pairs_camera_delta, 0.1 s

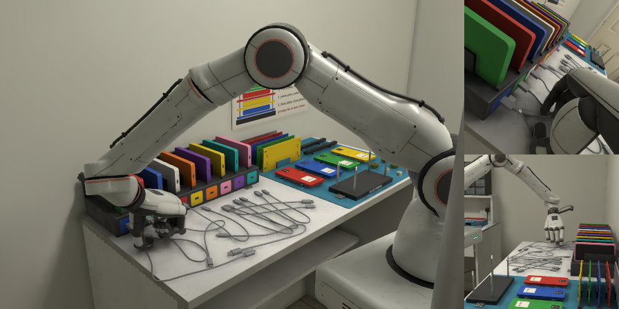R -189 220 1096, -3 88 47, 63 -34 69, 8, tips 23 46 155, 25 88 157, 9 62 105, -14 57 93, -31 56 85. Base. Camera 572, -2 -94 -34

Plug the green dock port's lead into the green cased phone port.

position x=-3 y=-2 z=+7 rotation rx=-0.1 ry=-6.5 rz=-1.9 grip=-1 thumb thumb_x=+0 thumb_y=+0 thumb_z=+0 index index_x=+0 index_y=-2 index_z=+0 middle middle_x=+0 middle_y=+0 middle_z=+0 ring ring_x=+0 ring_y=+1 ring_z=-1 little little_x=+1 little_y=+0 little_z=-1 | base forward=+0 left=+0 turn_left=+0.0
